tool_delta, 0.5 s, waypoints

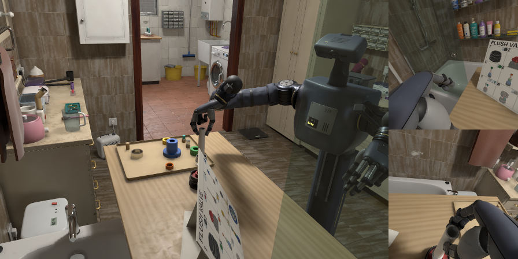R 51 484 1080, -5 93 -36, -99 0 12, 18, tips 15 30 124, 23 64 125, 6 62 125, -10 42 56, -22 41 51. L 428 434 678, -48 88 -3, 37 23 90, 92, tips 15 7 124, 23 -100 126, 6 -100 125, -10 -40 66, -21 -40 60. Base. Camera 727, 2 40 92, 100 -4 0

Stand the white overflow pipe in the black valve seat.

R493500517499495499485t502519494i499492497m500490496r500500501l501499501 L500500499500500501501t500500500i500499500m500500500r500500500l500500500 B500500501
